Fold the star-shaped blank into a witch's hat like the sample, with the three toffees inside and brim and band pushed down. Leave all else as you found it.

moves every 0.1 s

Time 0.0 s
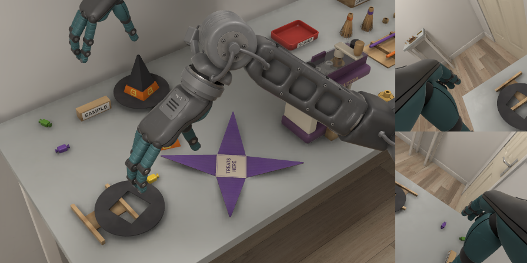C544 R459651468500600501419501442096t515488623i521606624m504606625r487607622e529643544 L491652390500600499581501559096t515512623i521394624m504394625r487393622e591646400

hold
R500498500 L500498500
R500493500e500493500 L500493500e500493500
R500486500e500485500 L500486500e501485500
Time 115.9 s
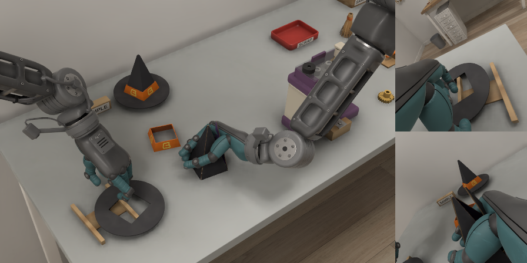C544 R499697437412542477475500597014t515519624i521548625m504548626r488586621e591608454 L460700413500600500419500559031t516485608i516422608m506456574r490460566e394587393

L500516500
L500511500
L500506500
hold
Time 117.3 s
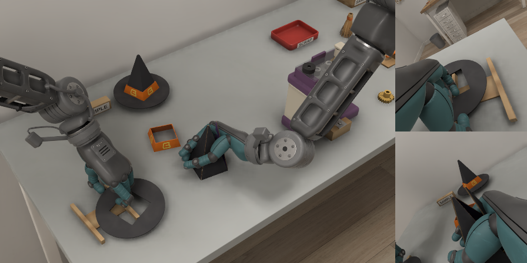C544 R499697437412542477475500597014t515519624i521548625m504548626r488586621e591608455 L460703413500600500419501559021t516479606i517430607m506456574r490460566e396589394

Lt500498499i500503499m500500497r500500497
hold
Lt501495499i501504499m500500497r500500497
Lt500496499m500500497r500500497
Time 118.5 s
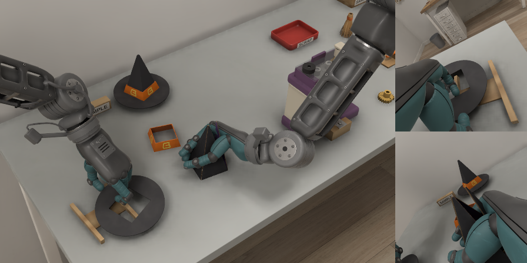C544 R499697437412542477475500597014t515519624i521548625m504548626r488586621e591608454 L460701413500600500419500559020t517478607i517430608m506456565r490458558e395588393

R500500500500501500500 L506475506500496499500m500500502r500500501
R500500501500504500500 L512469511500491498500
R500500502500507500500 L519465517499486497500t499499499r500500502
R501500502500509500500 L525463521498483496500
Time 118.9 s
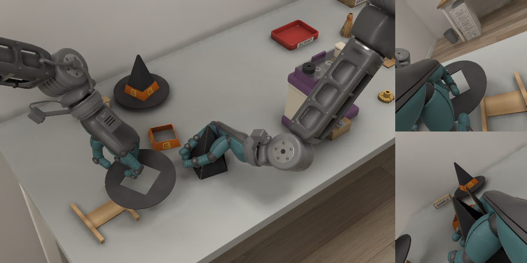C544 R499697437411542483482500598013t515519624i521547625m504547626r488586621e590608452 L467687419503600499411503545020t517478606i517430608m506456567r490458560e392584391

R501500503500510500500 L529463525498481496500
R501500503500510500500 L533467526498479496500
R501500503500511500500 L537472527498479496500
R502500503500511500500 L540479527499480497500e511513502
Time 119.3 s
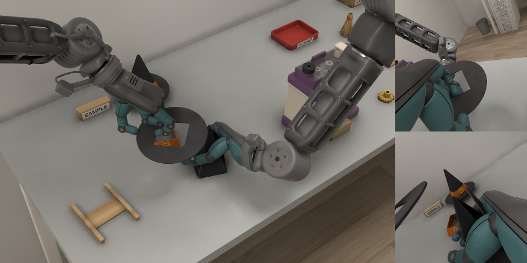C544 R499697439409542497497500600013t515519624i521547625m504547626r488586621e588608447 L481673430509600498402509517020t517478606i517430608m506456567r490458560e393584389

R500500503500510500500 L542487525500481499500
R500501503500509500500 L538493522500484500500
R500500502500507500500 L528498514500489501500
R500500501500504500500 L516501508501494501500
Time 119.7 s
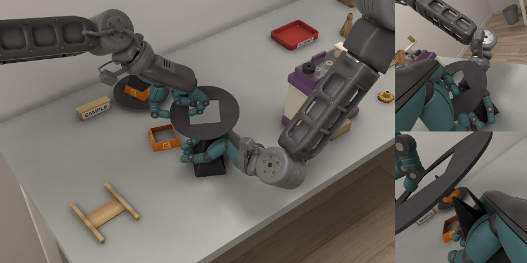C544 R499697441410542508508500600013t515519624i521547625m504547626r488586621e584608442 L495671438509600500400509497020t517478606i517430608m506456567r490458560e401592389

L507502503
hold
hold
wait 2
L500504499500499501500
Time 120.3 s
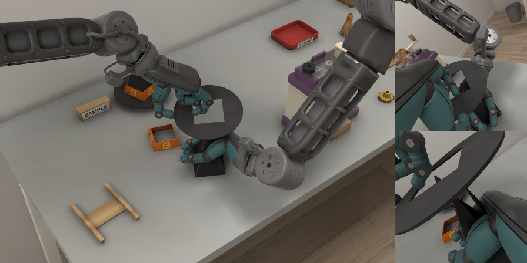C544 R499697441410542508509500600013t515519624i521547625m504547626r488586621e584608442 L497671438509600501400509496020t517478606i517430608m506456567r490458560e402593389

L500508499500498501500
L500513498500497501500
L500515499500497501500
L500515499
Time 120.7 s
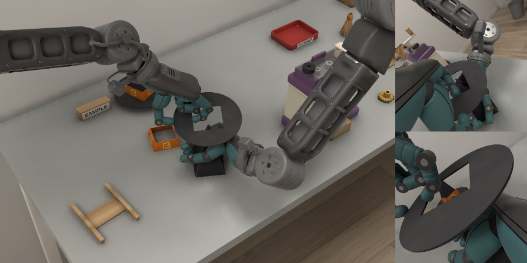C544 R499697441410542508509500600013t515519624i521547625m504547626r488586621e584608442 L496676437507600501401507492020t517478606i517430608m506456567r490458560e404594388

L500513500500499499500
L498512499500500496500e496499507
L497512499501500493500
R500500500 L495512499501500490500
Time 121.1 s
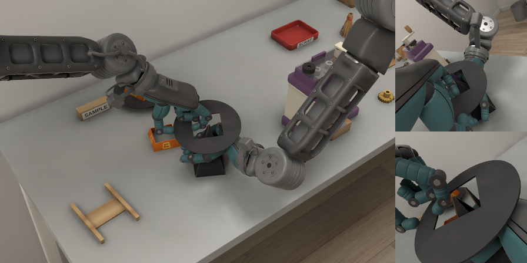C544 R499697441410542508509500600013t515519624i521547625m504547626r488586621e584608442 L496682437512599501401513492020t517478606i517430608m506456567r490458560e404595390

L495511499501500488500
L495509500501500490500
L497507500501500493500
L500504500500500496500
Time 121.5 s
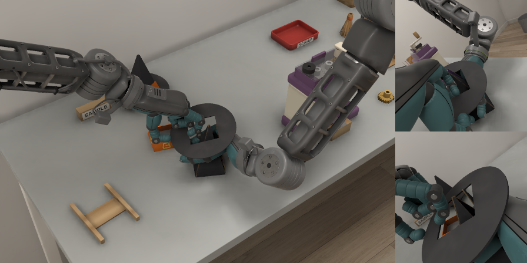C544 R499697441410542508509500600013t515519624i521547625m504547626r488586621e584608442 L495685437525597502404525492020t517478606i517430608m506456567r490458560e401594393

hold
hold
hold
R501500500
R502500500t500501500 L500500499
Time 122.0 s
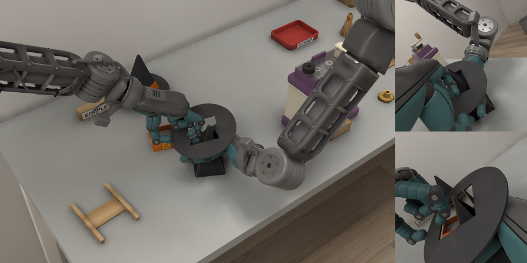C544 R500697440410542508509500600013t515519624i521547625m504547626r488586621e584608442 L495686437527596502404528492020t517478606i517430608m506456567r490458560e402594393

R503500500t500499500m500501500r500501500 L500500498
R504500500t500496500i500503501m500504500r500504500 L501500498
R508500499t500494500i500506501m500506500r500506500 L501500498
R513500499t500483500i501530500m500529502r500515500
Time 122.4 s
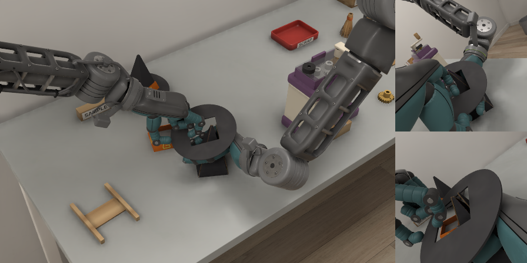C544 R501697440410542508509500600017t515517624i521548625m504549625r488588621e585608442 L495686437527596502404527492020t517478606i517430608m506456567r490458560e402594393

R522499498t500475500i500537501m500540501r500525496 L501500498
R529499498t500472496i500539499m500541499r500531488e517496506
R534499497t500472491i499535496m500533496r500527484 L502502499
R534499497t500478489i500527494m500520497 L501504499
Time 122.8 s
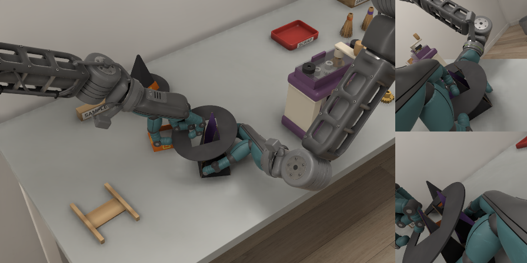C544 R513696439410542508509500600096t515484621i521595626m504597626r488623611e592606443 L495686436527596502404528492020t517478606i517430608m506456567r490458560e402594392

R535499496t497490494m500515496r500508493 L501506499
R534499497t500501500m500508498r500501499 L500507500
R527499498t500506504r500496504 L500508501
R519499499t501507505r500493506 L500508500
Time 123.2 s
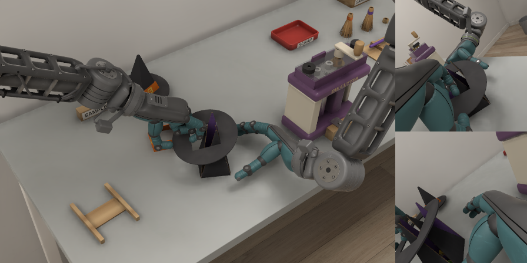C544 R527696438410542508509500600096t515476617i521611621m504612622r488629606e599603444 L496689436528596502404528492020t517478606i517430608m506456567r490458560e403595393

R510499499t501506503r500493506 L500508500
Rt502503501r500492506 L500508500
Rt500502500r500493506 L500506500
Rr500492506 L500505500
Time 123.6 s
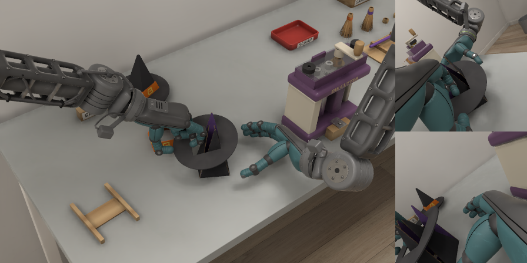C544 R529695438410542508509500600096t516482620i521611621m504612622r488619614e600603444 L496692436527596502404528492020t517478606i517430608m506456567r490458560e405597393

Rt499500500r500493504
Rr500496502
hold
hold
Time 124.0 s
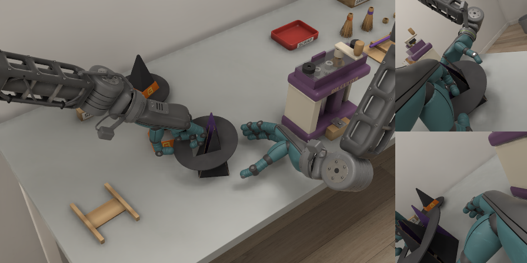C544 R529695438410542508509500600096t515482620i521611621m504612622r488613618e600603444 L496693436527596502404528492020t517478606i517430608m506456567r490458560e406597393

R501497500500498496500t500504503i500492505m500494503r500495503 L499500500i500502500
R503493501501495492500 L498500500t500499500i500501500
R507488502502490486500t500505502i500497502m500494502r500495503 L497499500t500502500i500498500
R508484503504487482500t500506502i500498501m500495500r500495501e538479521 L496497499t500505500i500496499e494496501
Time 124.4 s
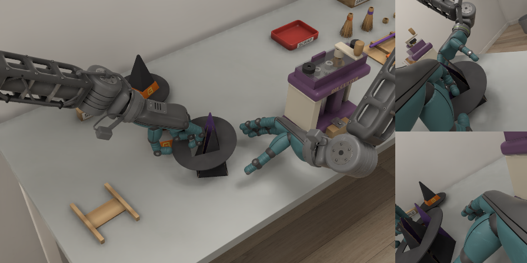C544 R531692438417556500498497600096t515487623i521605624m504606625r488607621e608599447 L495693436527596502404528492021t516479606i517429608m506456567r490458560e405597393

R508480503506485479500t500502501i500497501m501500500r500495500e537476521 L495493499500500501500t500504500
R507479502507484478500t500505502i500494502m500500501 L494489500500500502500i500497500m500500502r500501502
R508480501508485479500t500501500i500501500m500498500 L494484498499500505500m500500505r500501504
R507482502509486482500t500505501i500501500m500495500 L493481498499500509500m500500505r500501504
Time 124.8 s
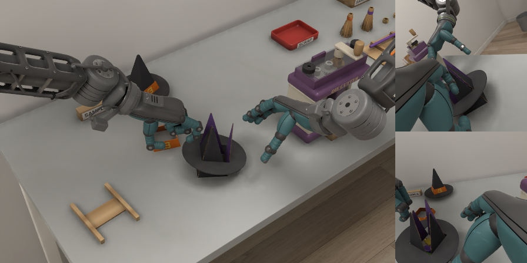C544 R536685439439579491475492596096t515491624i521603625m504603625r488603621e622588454 L492687435522598502403522492026t516482606i517425608m506456571r490459563e401593393

R504487502508490486500t500499500m500498500 L493478499499500511500m500500504r500500503
R503491501506493491500t500499500 L494478499499500511500r500500502
R502496499503496495500 L494482499499500510500m500500502
L495488500499500507500
